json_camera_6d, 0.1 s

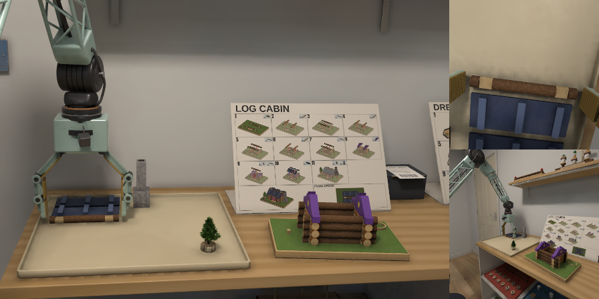R -335 156 1384, -3 97 24, -99 0 -15, 171. Base. Camera 1355, 3 -97 -25
{"arm": {"position": [-0.335, 0.156, 1.384], "rotation": [0.150, 0.246, -0.957, -0.988, 0.004, -0.154], "gripper": 0.171}, "base": [0.000, 0.000, 0.000]}

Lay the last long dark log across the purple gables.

{"arm": {"position": [-0.336, 0.168, 1.387], "rotation": [0.159, 0.258, -0.953, -0.987, 0.009, -0.162], "gripper": 0.171}, "base": [0.000, 0.000, 0.000]}
